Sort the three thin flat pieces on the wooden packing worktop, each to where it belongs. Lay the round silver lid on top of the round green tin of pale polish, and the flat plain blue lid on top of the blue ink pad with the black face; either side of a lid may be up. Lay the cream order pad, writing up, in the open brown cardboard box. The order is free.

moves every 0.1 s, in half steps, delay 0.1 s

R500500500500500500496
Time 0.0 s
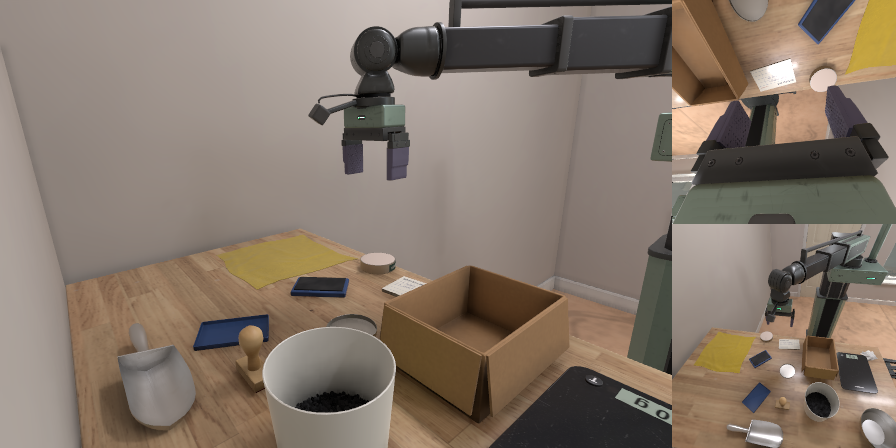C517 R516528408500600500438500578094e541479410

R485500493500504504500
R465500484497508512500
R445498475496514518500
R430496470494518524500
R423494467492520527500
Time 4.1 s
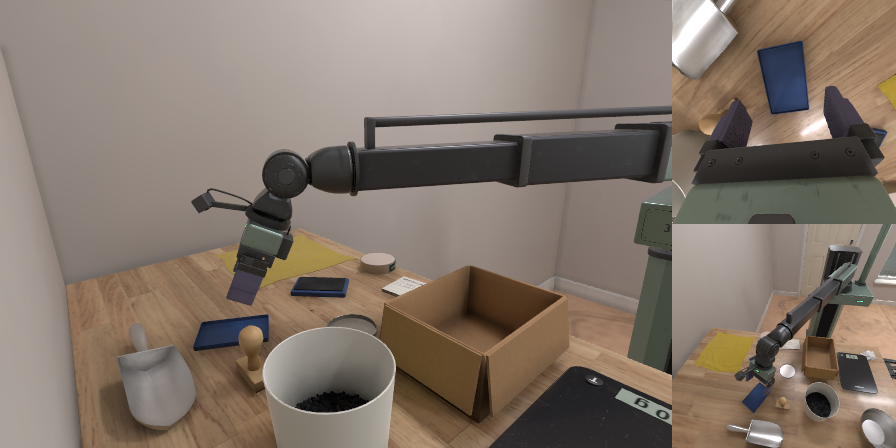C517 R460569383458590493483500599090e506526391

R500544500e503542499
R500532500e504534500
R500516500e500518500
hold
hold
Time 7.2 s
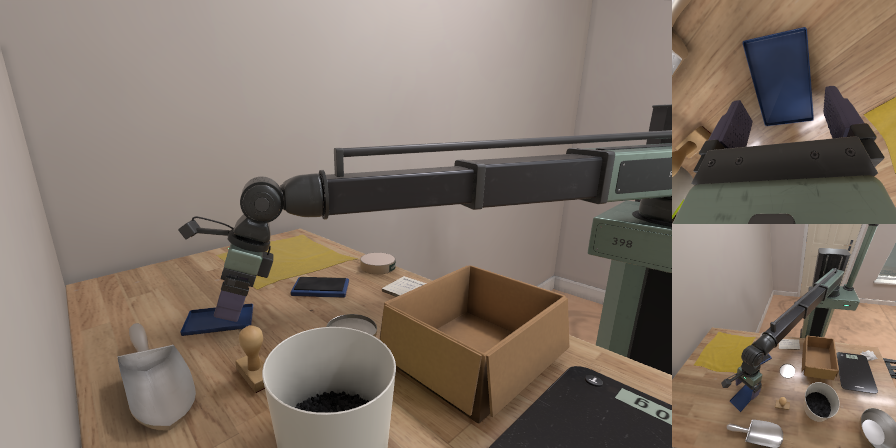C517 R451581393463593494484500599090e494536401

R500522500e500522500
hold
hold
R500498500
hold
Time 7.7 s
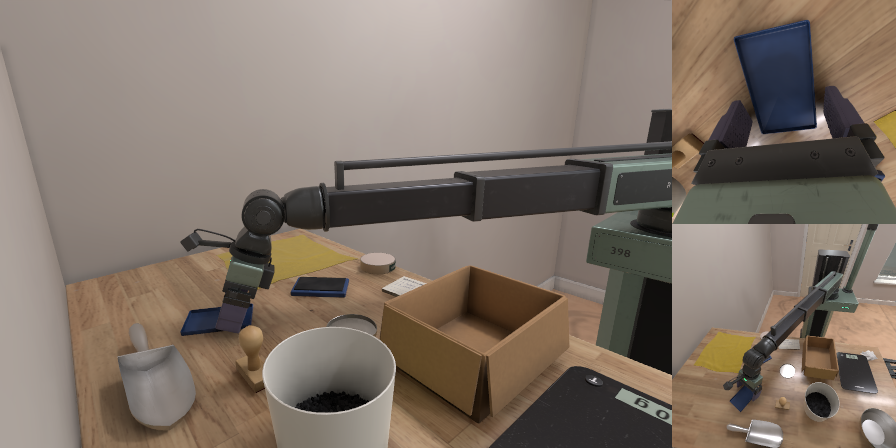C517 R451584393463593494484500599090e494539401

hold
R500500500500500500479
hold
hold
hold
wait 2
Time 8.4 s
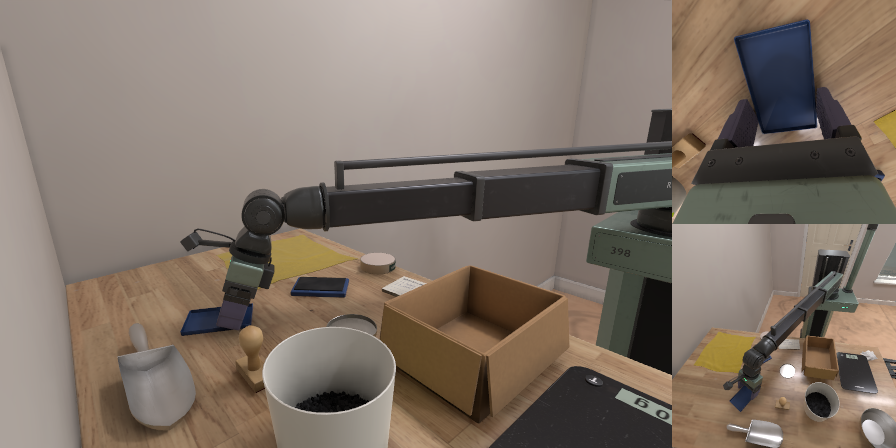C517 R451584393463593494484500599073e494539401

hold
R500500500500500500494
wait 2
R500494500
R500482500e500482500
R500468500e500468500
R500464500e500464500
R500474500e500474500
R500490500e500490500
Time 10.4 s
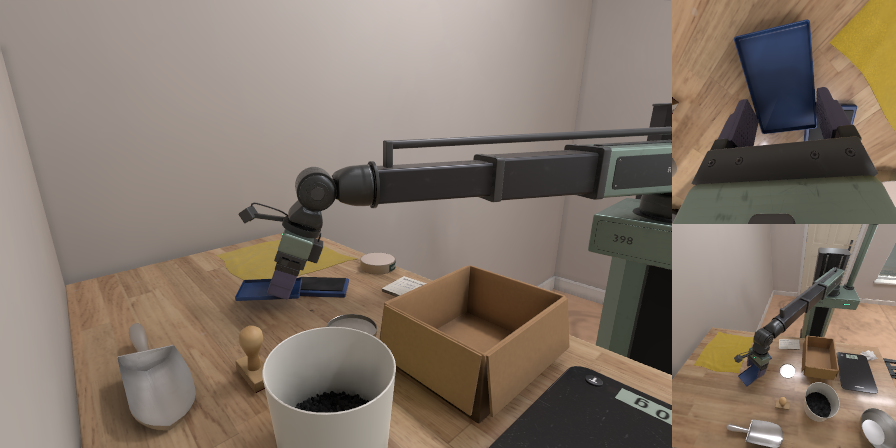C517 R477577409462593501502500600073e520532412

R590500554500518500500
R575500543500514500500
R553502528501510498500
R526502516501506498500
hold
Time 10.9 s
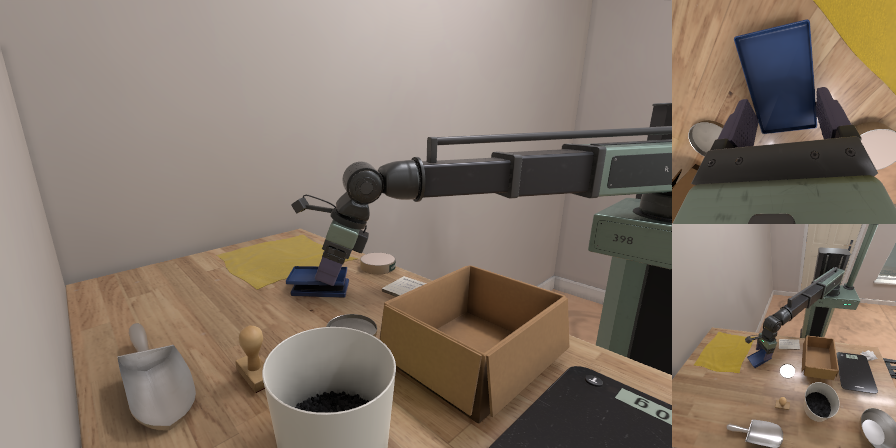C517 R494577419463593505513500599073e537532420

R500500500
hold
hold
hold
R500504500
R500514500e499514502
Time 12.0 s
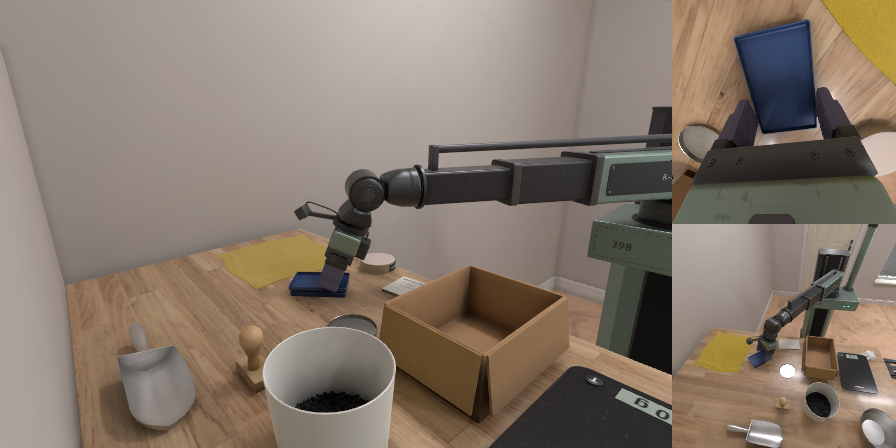C517 R494581419463593505514500599073e537536420

hold
R500500500500500500512
hold
hold
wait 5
R500496500
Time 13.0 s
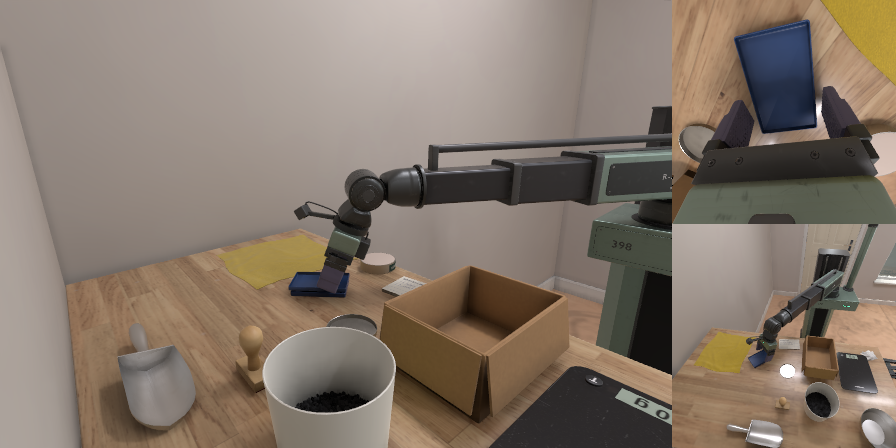C517 R494581419463593505514500599085e537536420

R500484500e500486500
R500474500e500474500
R500474500e499474502
R500484500e499484502
hold
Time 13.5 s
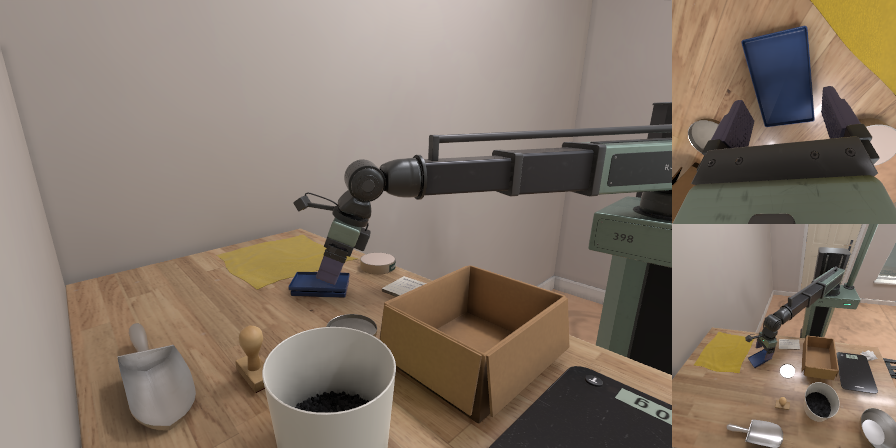C517 R494576419463593505514500599085e537531420

hold
R502502477500490500509
R505502450500480500500
R511502428499472497500
R513502418499468497500
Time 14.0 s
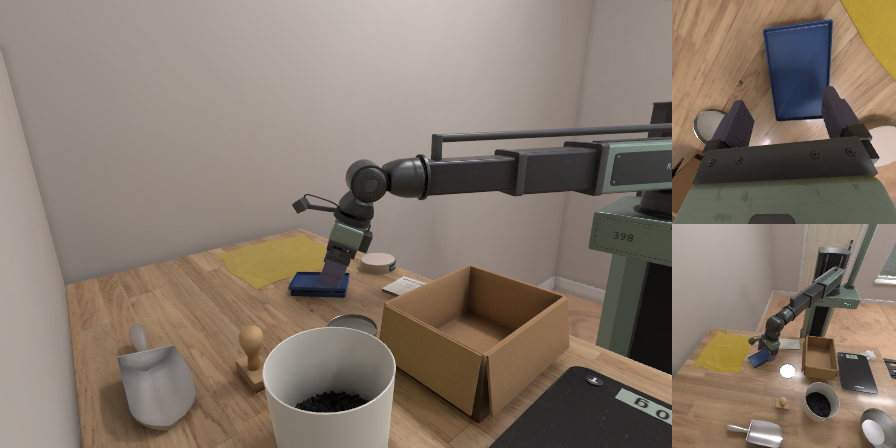C517 R496576410464593500500500600086e538531414

R513500414501466498500
R513502414501466498500
R513502414499466497500
R512502415499466497500
R509502432499472497500
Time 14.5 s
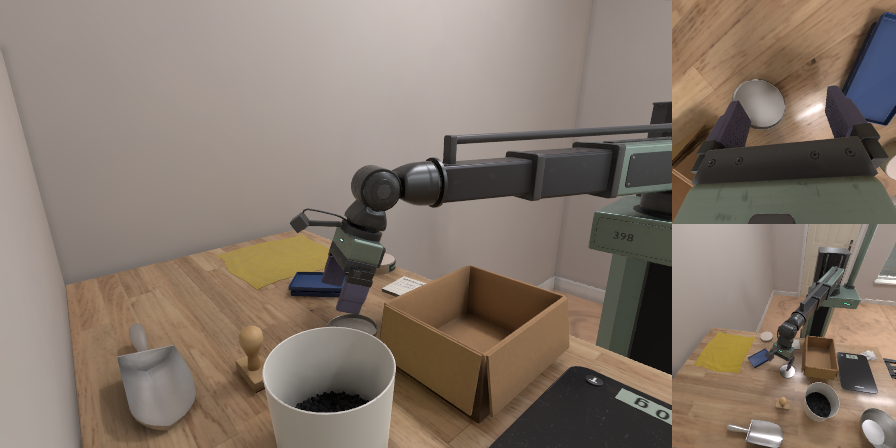C517 R499576386467594490468499595094e540531398

R507502451498480499500
R504500476
R501500492500498500500
hold
hold
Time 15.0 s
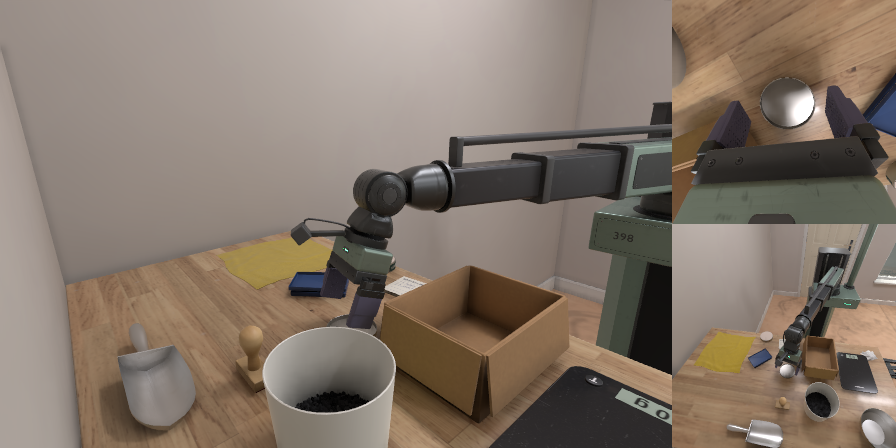C517 R501577379469594486460500592094e540531393

R499504502
R499516502e499516502
R500532500e500532500
R500538500e502538501
R500532500e500532500
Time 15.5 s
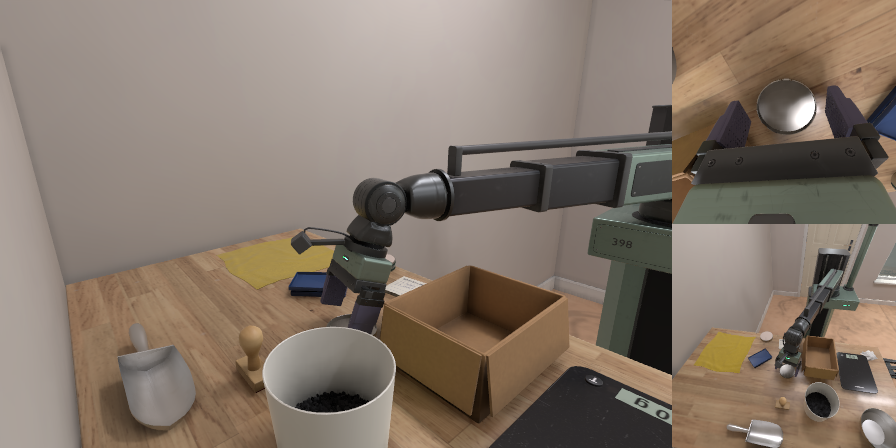C517 R500582380469594486460500592094e540536394

R500518500e500518500
hold
hold
R500498500500500500484
hold
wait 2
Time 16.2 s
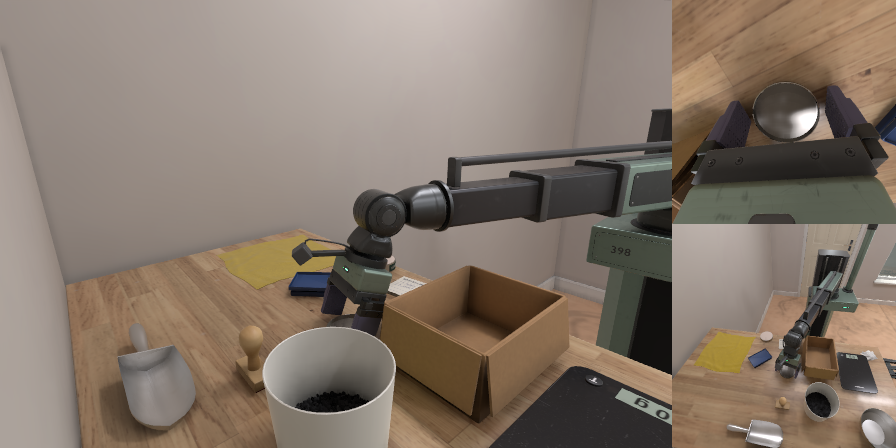C517 R500585380469594486460500592094e540539394

hold
hold
R500500500500500500496
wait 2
R500496500
R500484500e500484500
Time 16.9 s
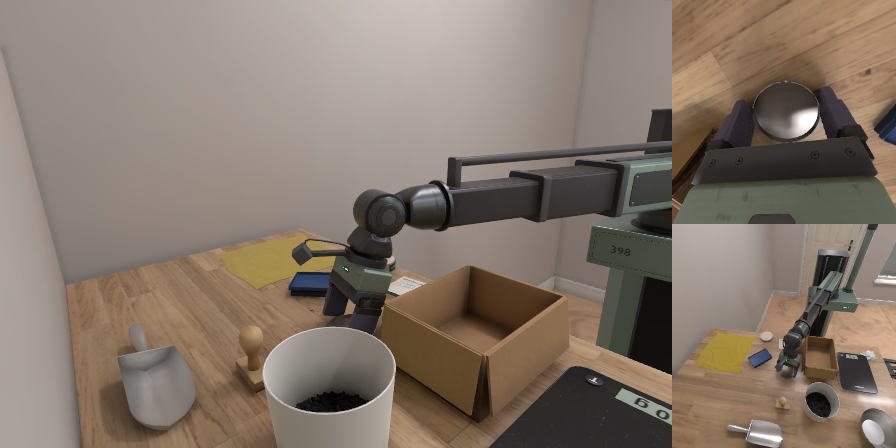C517 R500584380469594486460500592080e540538394

R500468500e500470500
R500460500e500460500
R500460500e500460500
R500472500e500472500
R500488500
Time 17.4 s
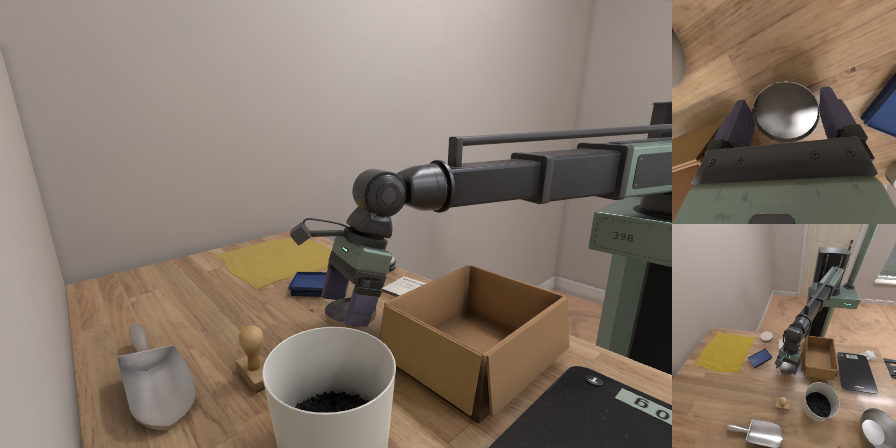C517 R501575380469594486460500592080e540529394

hold
hold
R507500527500508500500
R516500558500518500500
R524500579500526500500
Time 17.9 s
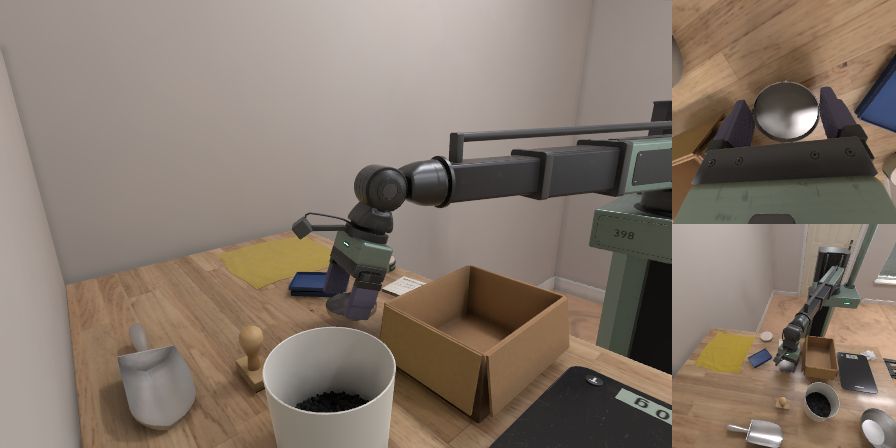C517 R502575386468594488466500594080e542529398

R525500590500532500500
R526500597500534500500
R527500600500534500500
R526500597503534499500
R526500597503534499500
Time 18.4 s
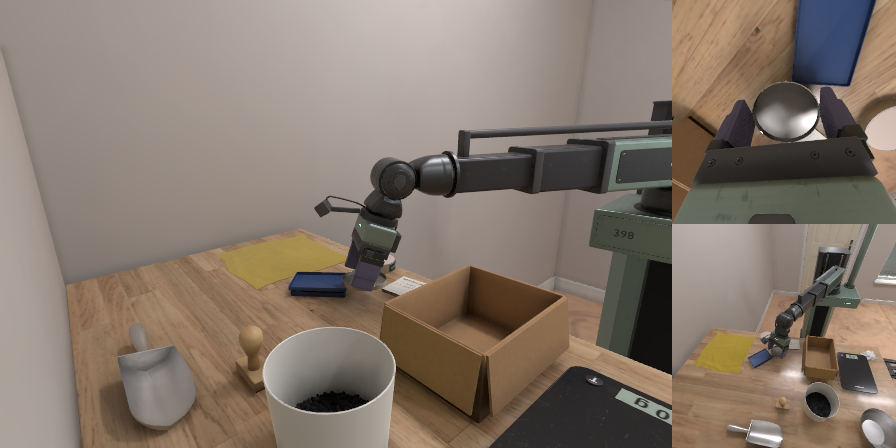C517 R509575412466594499497500600080e550529417

R526500597500532500500
R528500598500532500500
R528500598501534498500
R525500595503532499500
R520500577502526501500
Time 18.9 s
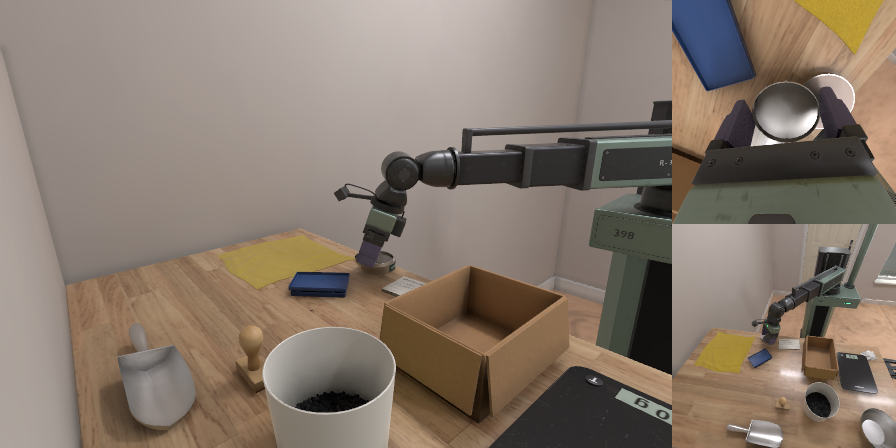C517 R516575439467594509528500596080e557529435

R515500553500520500500
R507500527
hold
R500500500
hold
hold
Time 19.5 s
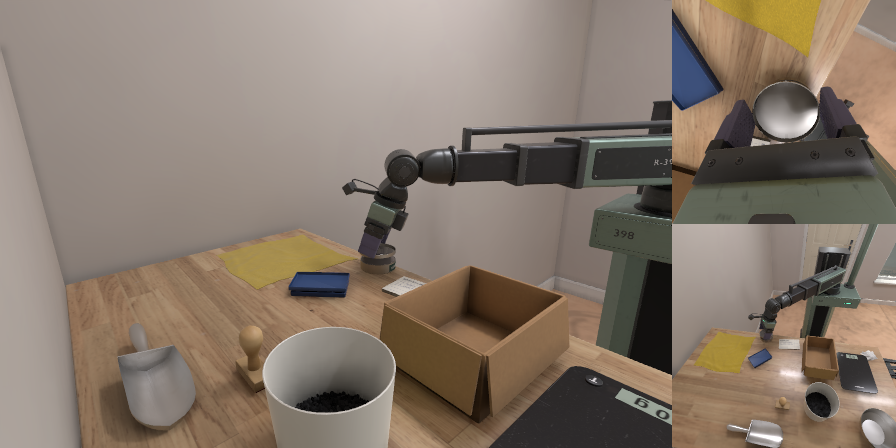C517 R518575447468594512536500593080e559529440

R500508500e501508498
R500518500e501518498
R500522500e501522498
hold
hold
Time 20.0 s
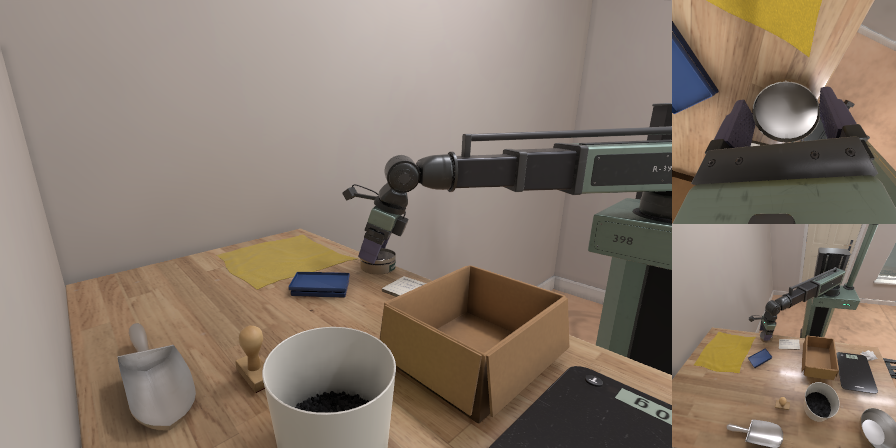C517 R518579447468594512536500593080e559533440

hold
R500500500500500500513
hold
hold
hold
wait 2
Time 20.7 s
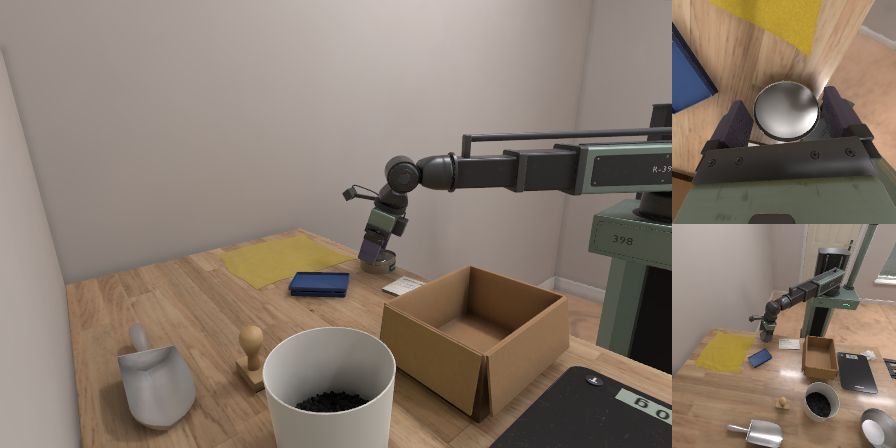C517 R518578446468594512536500593093e559533440

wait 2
R500496500
R500486500e501486498
R500474500e499474497
R500468500e501470498
R500476500e500476500
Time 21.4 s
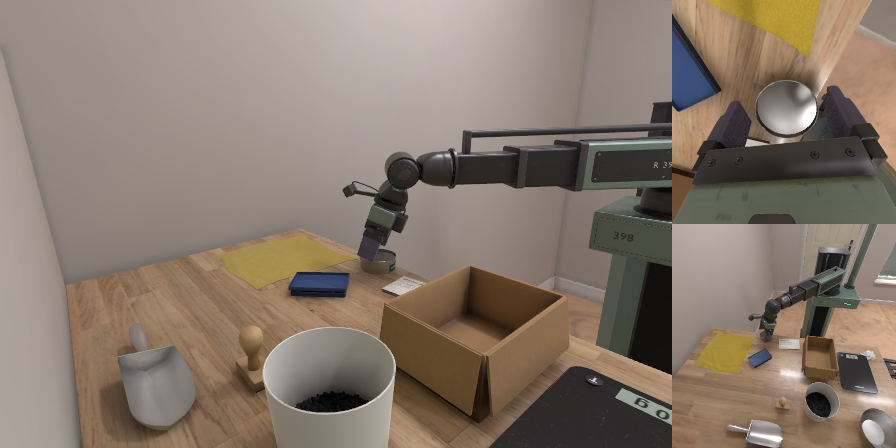C517 R518575446468594512536500593093e559528440

hold
hold
hold
hold
R508504482499508493500
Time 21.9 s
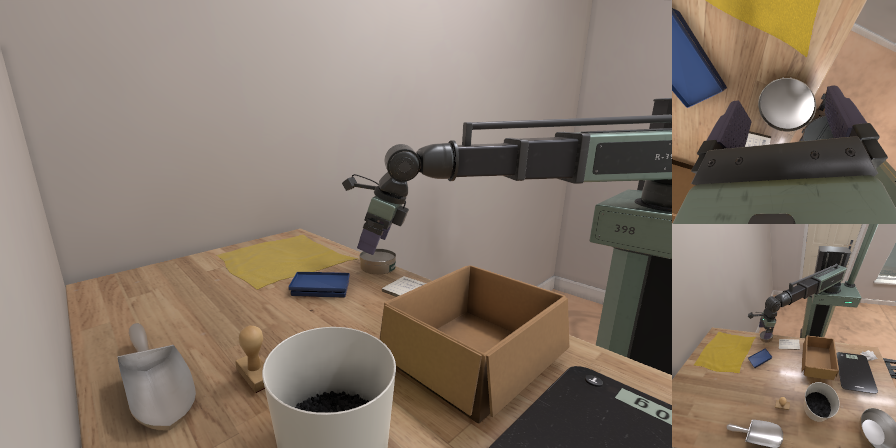C517 R518573446468594512536500593093e559527440

R517508462495516487500
R525510445490520482500
R530510439488524479500
R532510435487526476500
R531508433485526476500
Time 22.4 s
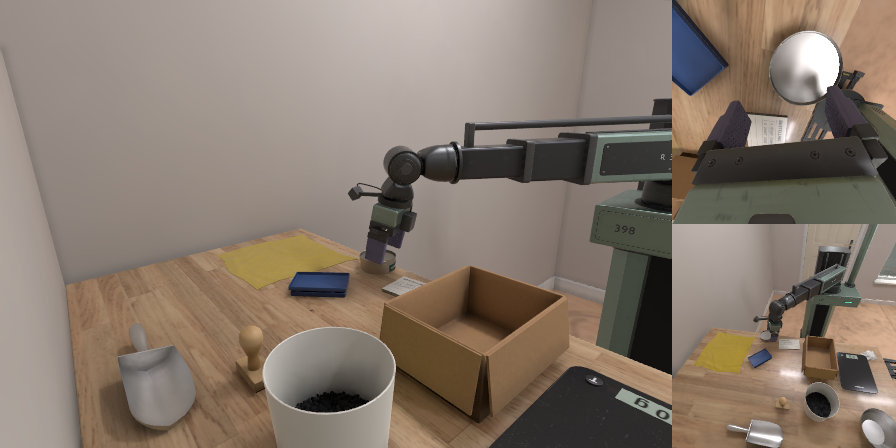C517 R525575432487599509554500584093e557527429

R531506433484526477500
R530502434483524479500
R524500447485520484500
R517500462488514488500
R509500480
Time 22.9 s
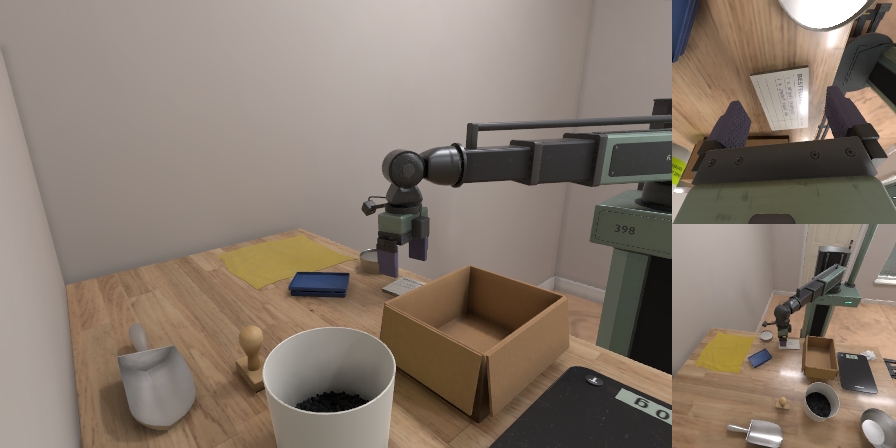C517 R532575417504600496570500572093e555527422

R502500495498502499500
hold
R500500500
hold
R500510500e499510502
R500526500e499526502
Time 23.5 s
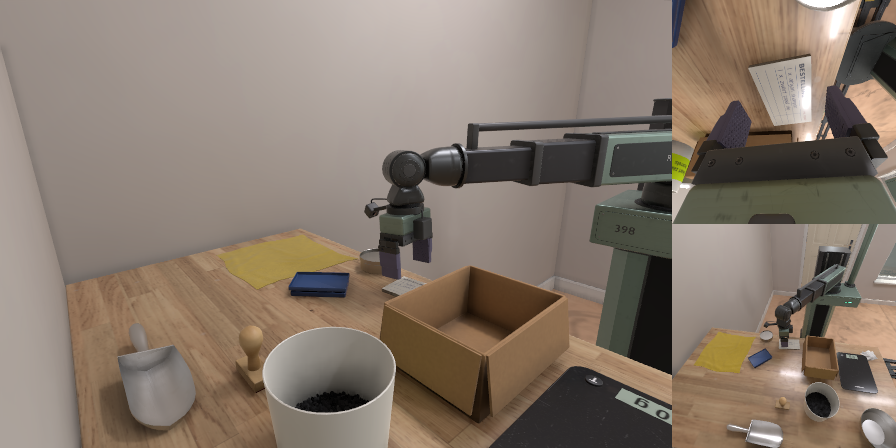C517 R533576416505600495570500571093e555528421

R500542500e499538502
R500546500e499544502
R500538500e497538501
R500522500e497522501
hold
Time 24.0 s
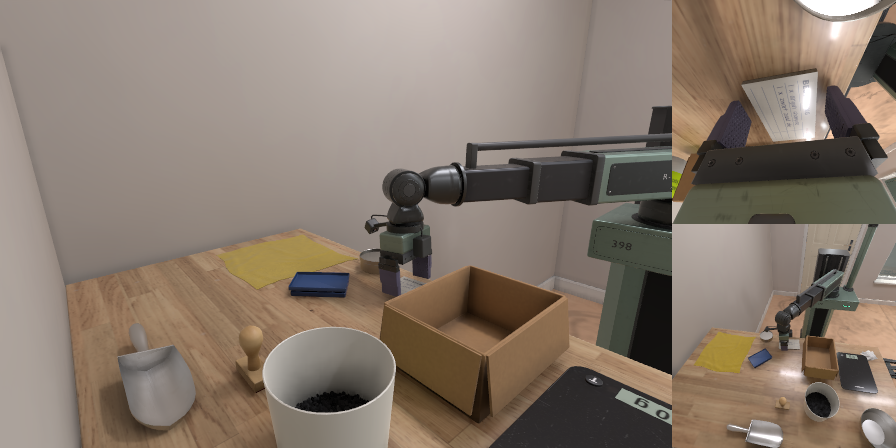C517 R533586416505600495570500571093e555537421

hold
hold
hold
R500500500500500500478
hold
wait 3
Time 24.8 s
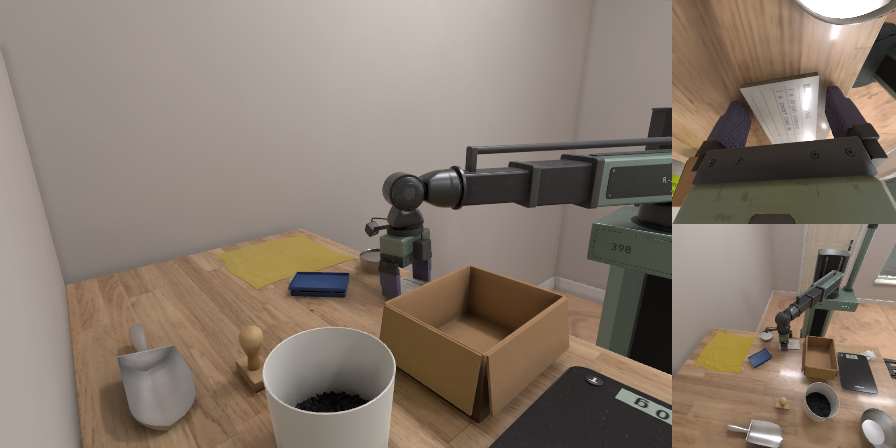C517 R533586416505600495570500571088e555537421

hold
hold
hold
R500500500500500500494
hold
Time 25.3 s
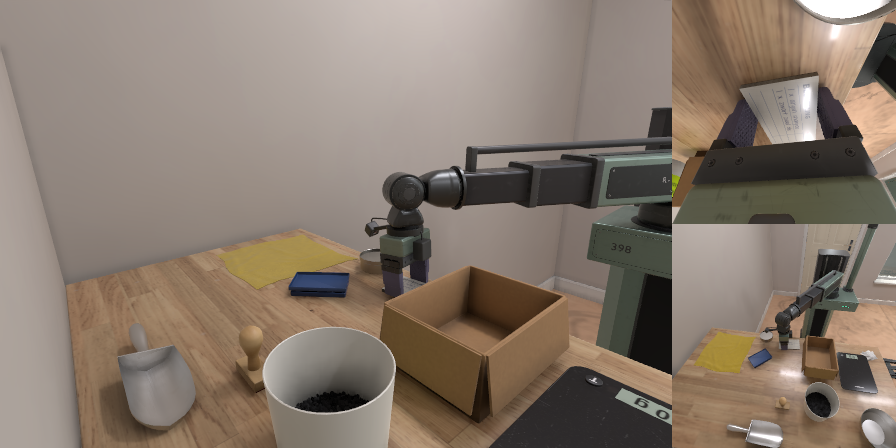C517 R533586416505600495570500571075e555537421

hold
R500496500
R500486500e497486501
R500470500e497470501
R500456500e497460501
R500444500e497456501
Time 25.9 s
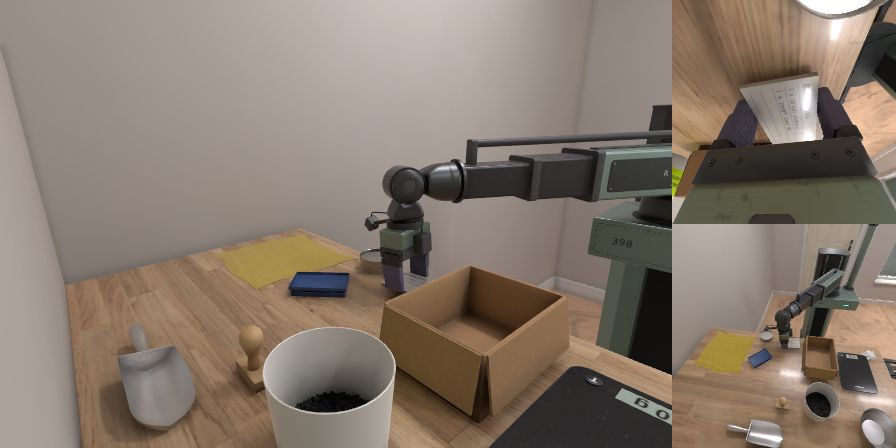C517 R533580416505600495570500571075e555531421

R500444500e497456501
R500442500e497456501
R500444500e497458501
R500444500500500500500e497458501
R500442500e497456501
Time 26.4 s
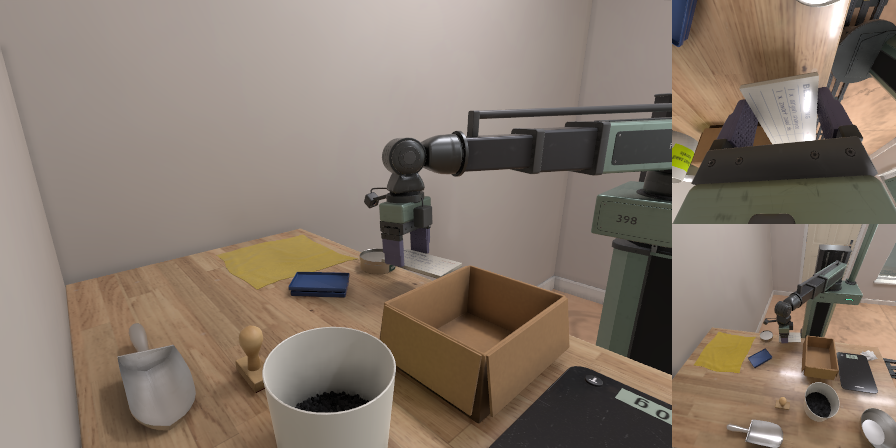C517 R533567416505600495570500571075e555519421

R500448500e500456500
R500460500e500460500
R500478500
hold
hold
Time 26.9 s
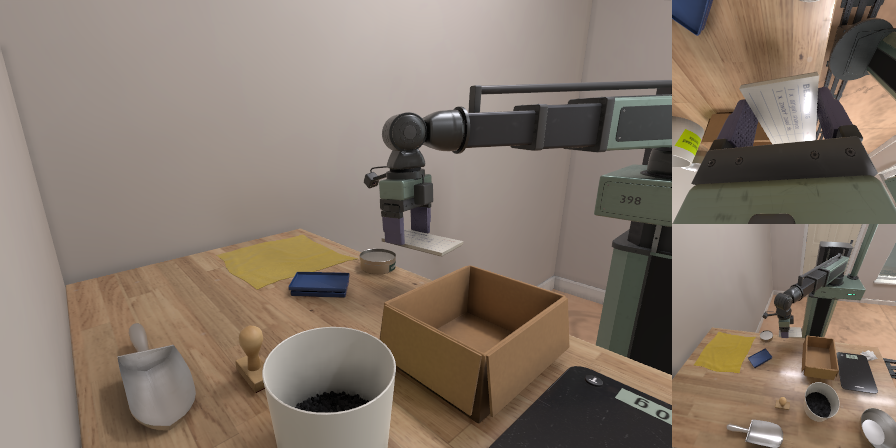C517 R533559416505600495570500571075e555511421

hold
hold
R503500479500486500500
R506500459500470500500
R508500440500458500500
R509500432500452500500
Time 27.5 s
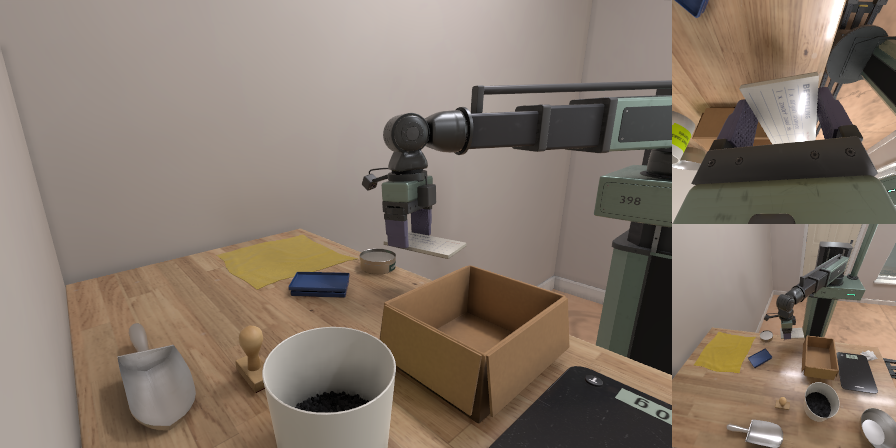C517 R534560410505600496559500581075e556511414

R509500427500448500500
R509500427498448499500
R509500427498448499500
R509500427498448499500
R509500427500448500500
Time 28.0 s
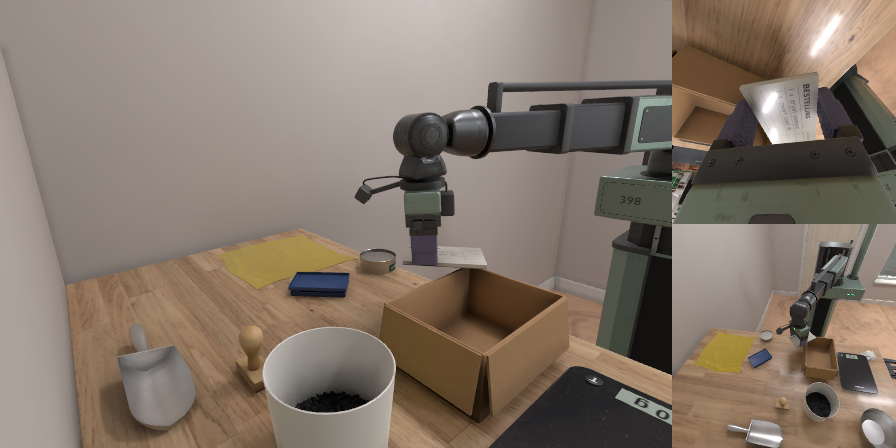C517 R536560390507600499513500599075e557511396

R508500429500448500500
R510500430500450500500
R508500429500450500500
R509500427498448499500
R508500429498450499500
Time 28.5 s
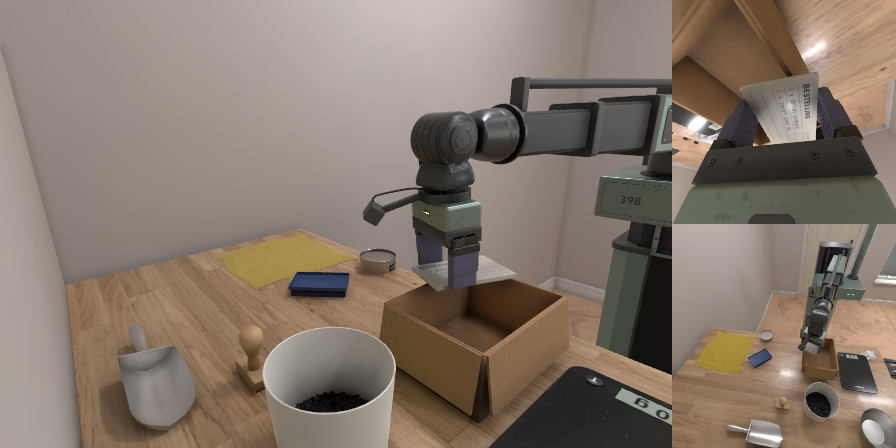C517 R539560370506600503464499593075e559511377

R508500444500460500500
R505500460500472500500
R503500479500484500500
hold
hold
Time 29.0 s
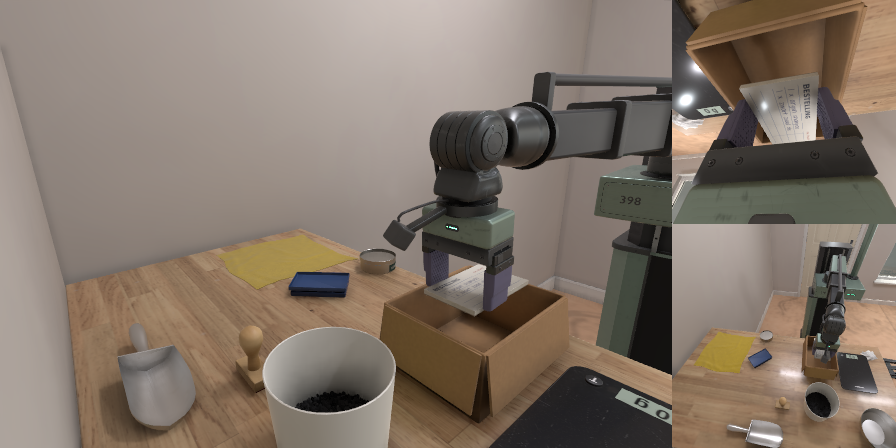C517 R541560359505600505439500579075e560511369

hold
R500502500
R500510500e497510501
R500522500e499522502
R500538500e499534502
R500550500e499542502
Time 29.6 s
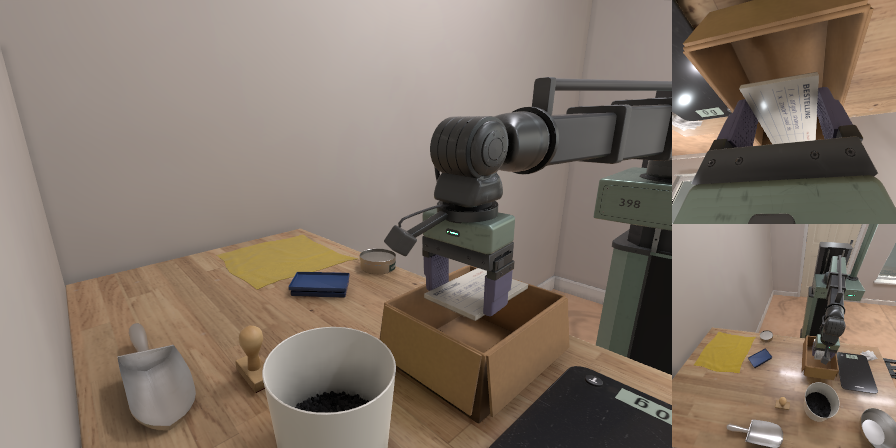C517 R541563359505600505439500579075e560516369

R500556500e499544502
R500558500e499544502
R500556500e499544502
R500556500e499542502
R500556500e499542502
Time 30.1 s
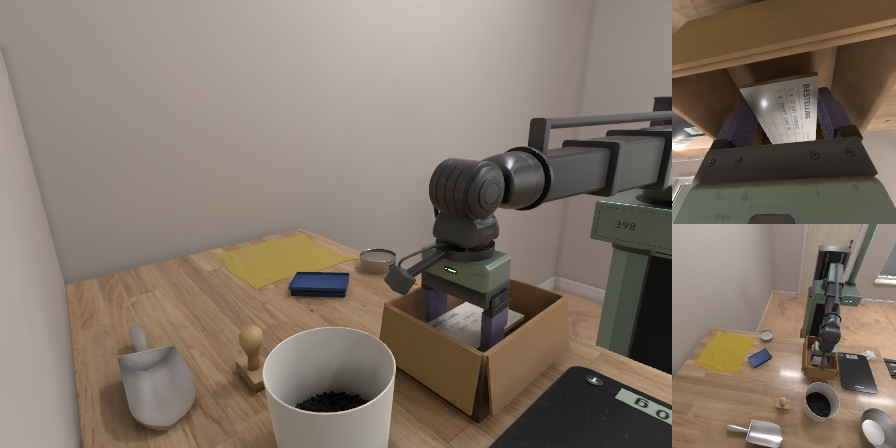C517 R541577359505600504439500579075e560528369

R500552500e498542499
R500540500e498540499
R500522500e498522499
R500504500
hold
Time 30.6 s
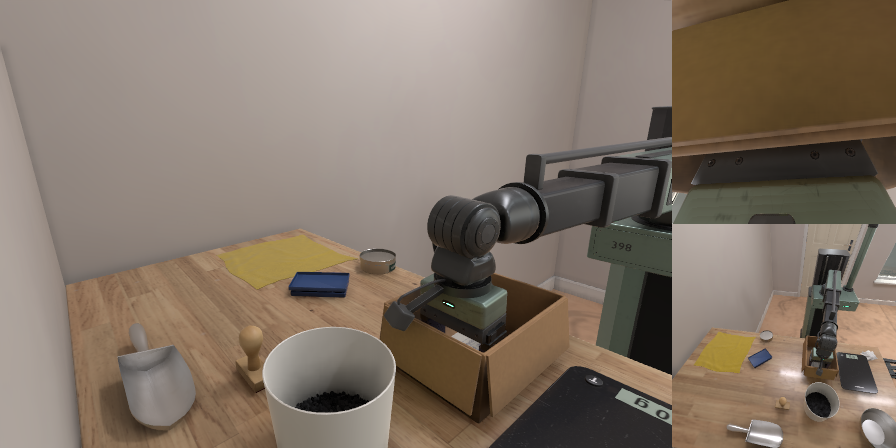C517 R541585359505600505439500579075e560536369

hold
hold
R500500500500500500512
hold
hold
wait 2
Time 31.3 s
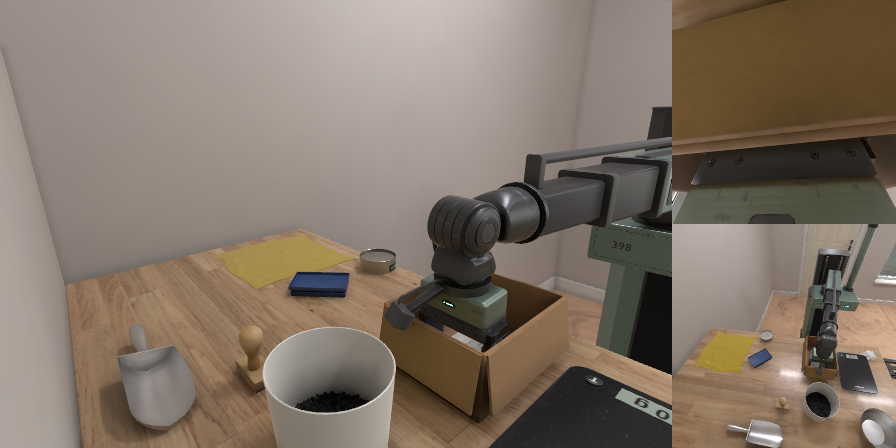C517 R541585359505600505439500579087e560536369

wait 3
R500498500
R500488500e499488502
R500476500e499476502
R500462500e498464499
R500452500e498458499
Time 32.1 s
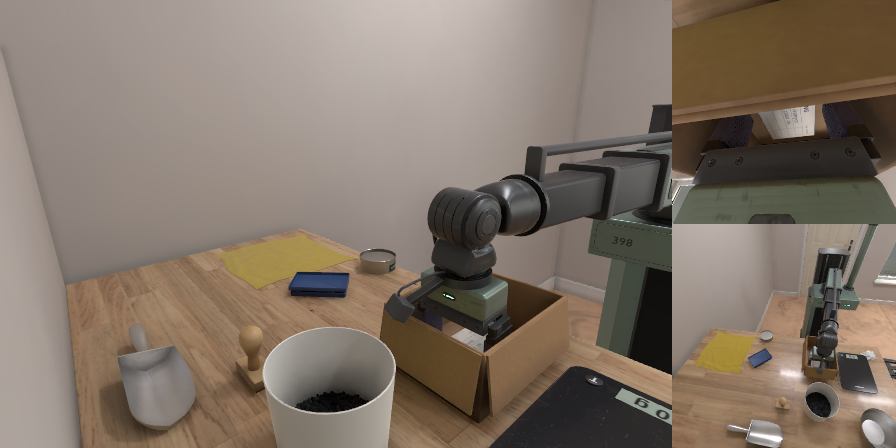C517 R541580359505600505439500579087e560531369

R500442500e498456499
R500442500e498456499
R500442500e498456499
R500444500e500458500
R500444500e500458500
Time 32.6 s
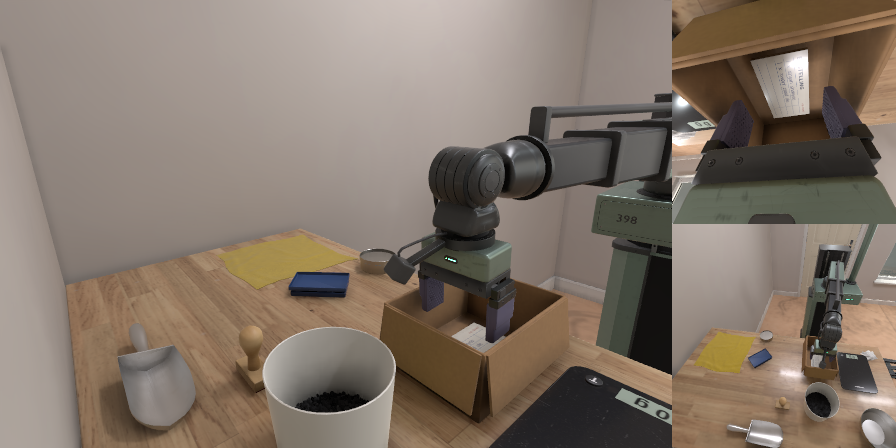C517 R541566359506600505439500579087e560518369

R500442500e498458499
R500444500e498458499
R500442500e498456499
R500444500e500458500
R500446500e500456500
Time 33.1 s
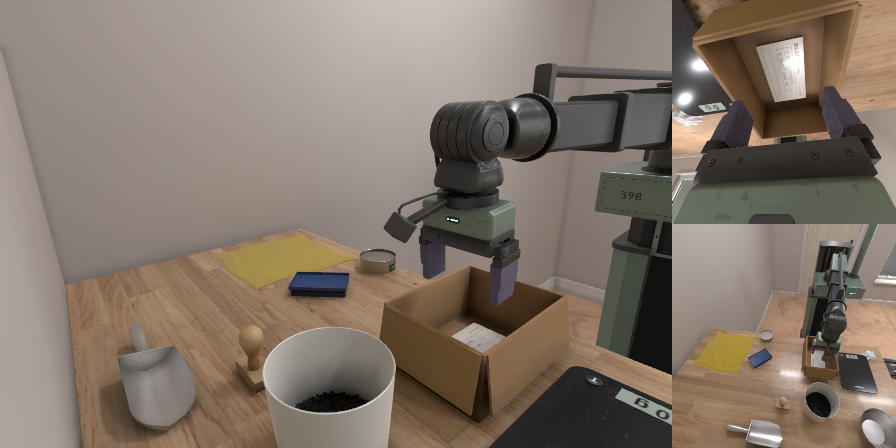C517 R541555359506600505439500579087e560506369

R500454500e499456502
R500468500e499468502
R500486500e500486500
hold
hold
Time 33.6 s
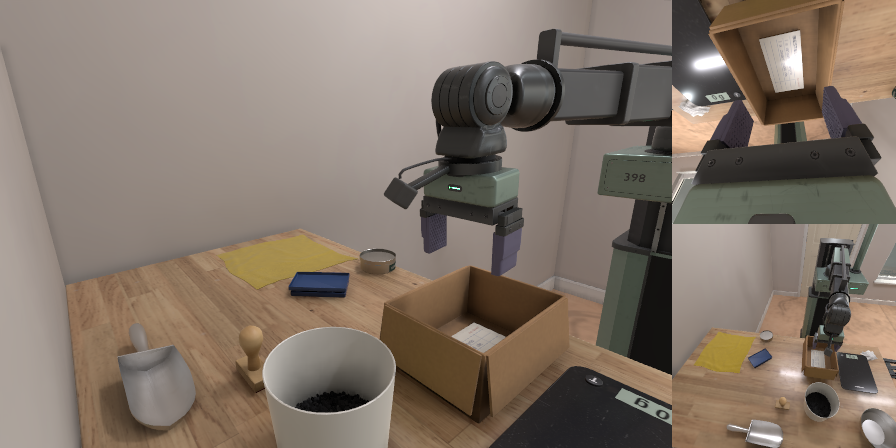C517 R541548359505600505439500579087e560499369

hold
hold
hold
hold
hold
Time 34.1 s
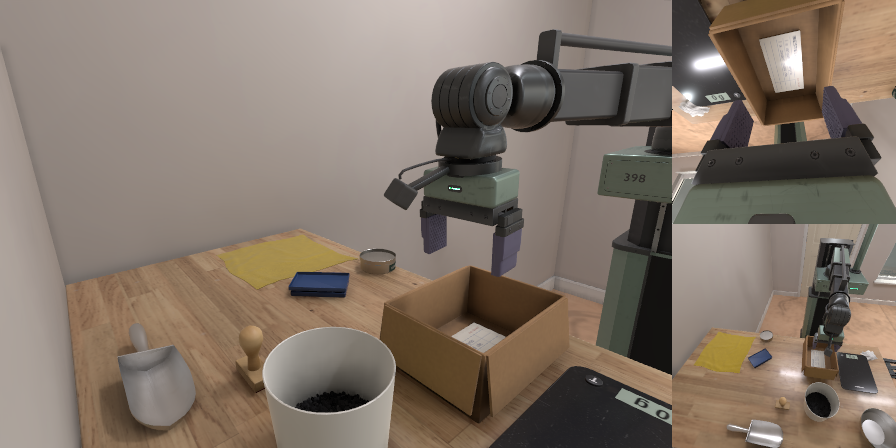C517 R541548359505600505439500579087e560499369

hold
hold
hold
hold
hold
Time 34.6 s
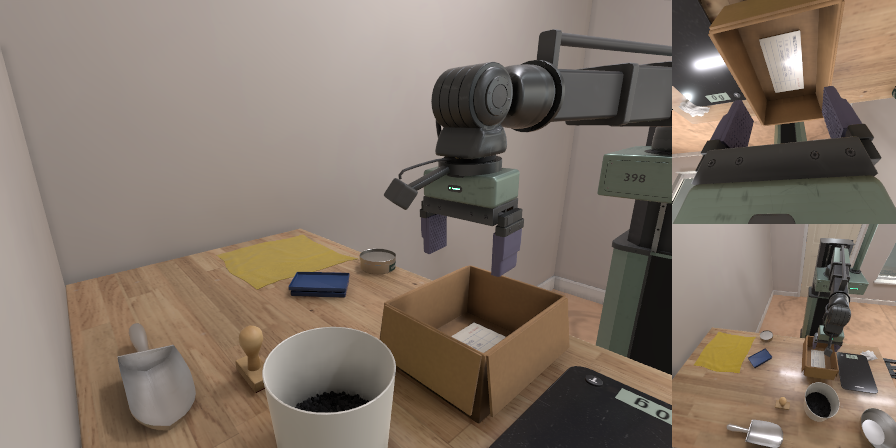C517 R541548359505600505439500579087e560499369

done
